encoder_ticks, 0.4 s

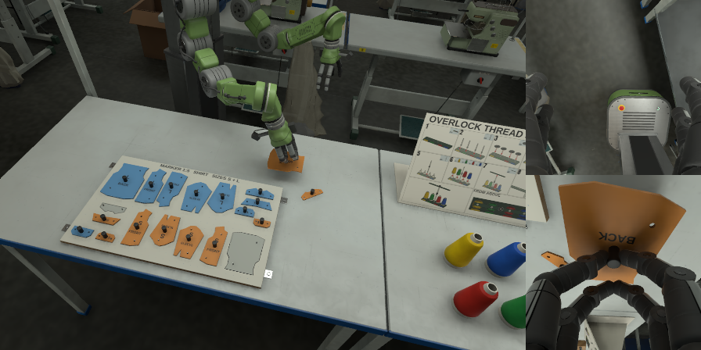R joints 24 -10 65 62 155 127 -4, 551 -314 80, 35 21 -91, -52 86 0, 6, tips 18 -10 146, 18 12 146, -18 5 146, -18 -5 146. L joints 0 -23 65 84 111 158 -159, 467 195 85, 18 0 -98, 0 -100 0, 126, tips 18 74 147, 18 -74 147, -18 -74 147, -18 74 147. Torso joints 698. Base. Camera 833 -1021 826, -31 58 -75, 85 53 6
2319,1932,2792,2755,3807,3498,2007,6,18,-10,146,18,12,146,-18,5,146,-18,-5,146,2046,1788,2791,3007,3315,3847,241,126,18,74,147,18,-74,147,-18,-74,147,-18,74,147,698,0,0,2048

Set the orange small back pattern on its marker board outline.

2364,1989,2746,2745,3795,3450,2140,0,18,2,141,18,-6,138,-18,-15,136,-18,15,136,2046,1788,2790,3007,3315,3847,242,126,18,74,147,18,-74,147,-18,-74,147,-18,74,147,698,0,0,2048
